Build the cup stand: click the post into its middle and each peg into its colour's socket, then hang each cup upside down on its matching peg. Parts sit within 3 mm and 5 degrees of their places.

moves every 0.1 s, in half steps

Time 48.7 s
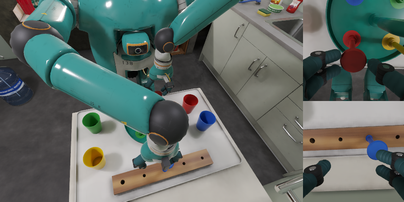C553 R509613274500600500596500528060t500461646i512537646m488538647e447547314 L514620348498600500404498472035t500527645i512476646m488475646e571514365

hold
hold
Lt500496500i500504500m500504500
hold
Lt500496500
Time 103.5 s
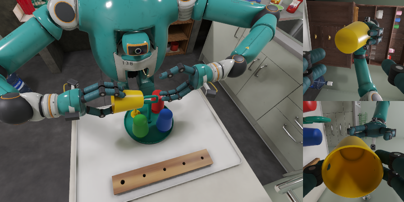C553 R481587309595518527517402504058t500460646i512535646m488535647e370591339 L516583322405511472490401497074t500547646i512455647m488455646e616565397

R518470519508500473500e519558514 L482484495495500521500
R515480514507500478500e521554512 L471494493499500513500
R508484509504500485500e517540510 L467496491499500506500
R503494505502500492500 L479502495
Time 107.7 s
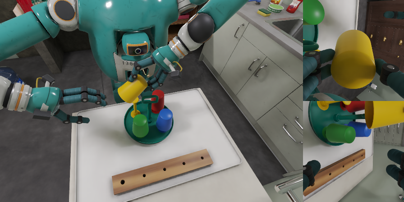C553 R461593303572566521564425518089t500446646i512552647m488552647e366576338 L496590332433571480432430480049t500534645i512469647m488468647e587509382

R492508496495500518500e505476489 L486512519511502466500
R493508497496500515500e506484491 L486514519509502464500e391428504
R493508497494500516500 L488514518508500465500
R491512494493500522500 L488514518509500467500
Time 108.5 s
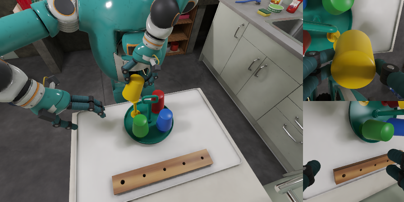C553 R456600300541590512587457525089t500446646i512552647m488552647e371567332 L493596339469594490409467474049t500534645i512469647m488468647e550489383

R487520492491500536500e525478476 L498508508504500485500
R486520490489500537500e527478476 L498512511505500479500e457496498
R486520490489500534500 L496516512508500473500e448502492
R487522492491498533500 L499518513510500472500e444506490
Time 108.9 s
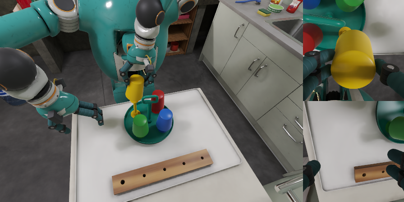C553 R452605298516599505595484527089t500446646i512552647m488552647e377564326 L493599341486599496405485472049t500534645i512469647m488468647e540488382

R487522492493498532500 L501518512508500473500e452510487
R491512494491500523500 L500512507505500479500e466508489
R495508496494500516500 L502510506505500487500e479508490
L502506503503500493500e489504495
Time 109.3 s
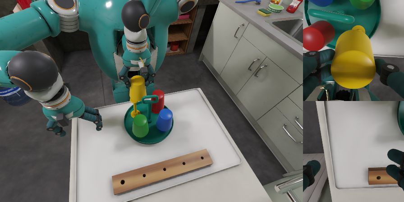C553 R450608296500600500596500528089t500446646i512552647m488552647e382563323 L494602343499600500404500472049t500534645i512469647m488468647e532490380

Le497500499
hold
hold
hold
R500500500
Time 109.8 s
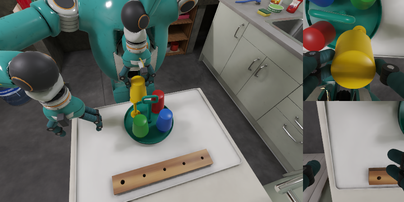C553 R450608296500600500596500528089t500446646i512552647m488552647e383563323 L494602343500600500404500472049t500534645i512469647m488468647e532490380

L493504497
L484514491502500499500e500518476
L481526486e504530461
L484540487503500501500e499536457
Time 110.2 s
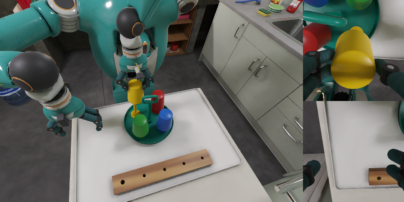C553 R450608296500600500596500528089t500446646i512552647m488552647e382564323 L491606341500600501404501472049t500534645i512469647m488468647e532494375

L487554492e487536460
L493570497
L499572498
L502564499
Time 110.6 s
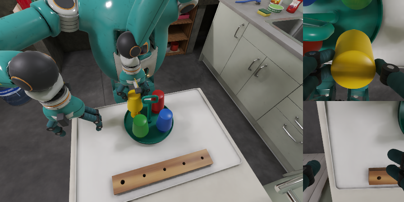C553 R450608296500600500596500528089t500446646i512552647m488552647e382563323 L489621340500600502404501472049t500534645i512469647m488468647e527502367

L500548500
L500532500
L500516500
hold
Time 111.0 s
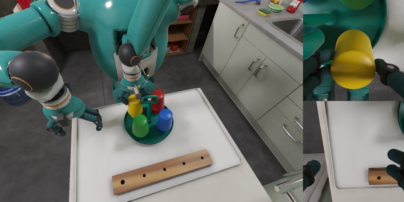C553 R450608296500600500596500528089t500446646i512552647m488552647e382563323 L489627340500600502404500472049t500534645i512469647m488468647e524507364

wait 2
Lt500495499i500504499m500504499
Lt500500501i500501500m500501500
Lt500502500i500498500m500498500
Lt500503500i500497500m500497500
Lt500503499i500496500m500496500
L500498500t500507500i500491500m500492500
L500480500t500509500i500489500m500489500
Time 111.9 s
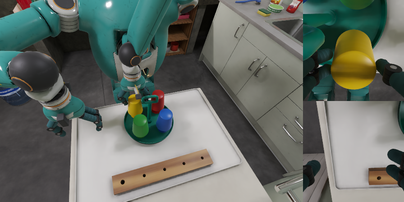C553 R450608296500600500596500528089t500446646i512552647m488552647e382564323 L489627340500600502404500472058t500539645i512464647m488463647e524507364

L500462500t500508500m500491500
L503450501i500494500
L509448503
L523456509
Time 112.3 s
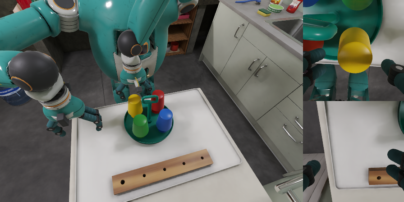C553 R450608296500600500596500528089t500446646i512552647m488552647e382563323 L490617340500600502404500472074t500546645i512455647m488455647e529501368

L538466513
L562468516e577480517
L581466522e615490516
L589466524e633500520
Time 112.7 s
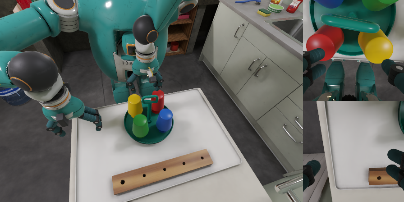C553 R450608296500600500596500528089t500446646i512552647m488552647e382564323 L503609344500600502404500472075t500546645i512455647m488455647e546496372

L585468522e627508527
L566474518e593512526
L546482514e559504525
L540484512e547502526
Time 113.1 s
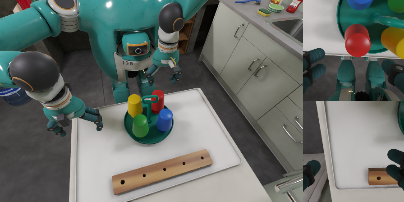C553 R450608296500600500596500528089t500446646i512552647m488552647e382564323 L518604349500600502404500472075t500546645i512455647m488455647e568498378

L545478513e559508532
L567476520e579518545
L585466524e599528566
L587462525e596532577
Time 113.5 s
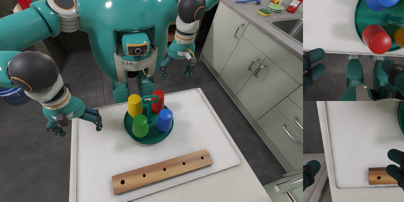C553 R450607296500600500596500528089t500446646i512552647m488552647e382563323 L532597353500600501404500472075t500546645i512455647m488455647e585501390

L582470524e583534574
L560474517e558528560
L538484510e538526534
L519494504e519516514
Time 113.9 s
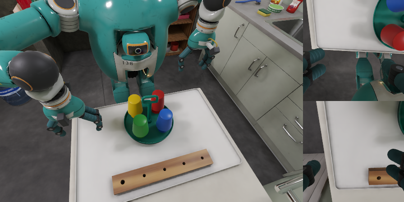C553 R450608296500600500596500528089t500446646i512552647m488552647e382564323 L546592357499600502404500472075t500546645i512455647m488455647e599509403

Le505504504
hold
hold
hold
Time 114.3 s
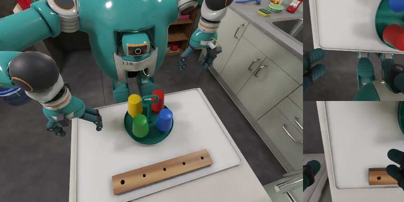C553 R450608296500600500596500528089t500446646i512552647m488552647e382564322 L547592357500600502404500472075t500546645i512455647m488455647e600509403

hold
L500500500
hold
hold
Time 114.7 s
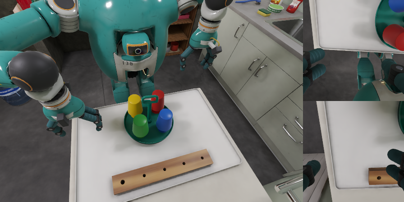C553 R450608296500600500596500528089t500446646i512552647m488552647e382564323 L547592357500600502404500472075t500546645i512455647m488455647e600509403

hold
hold
hold
hold
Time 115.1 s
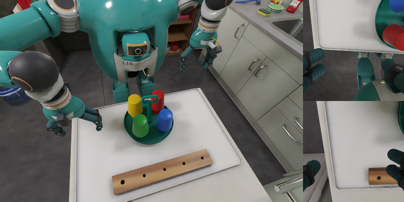C553 R450608296500600500596500528089t500446646i512552647m488552647e382564323 L547592357500600502404500472075t500546645i512455647m488455647e600509403

done
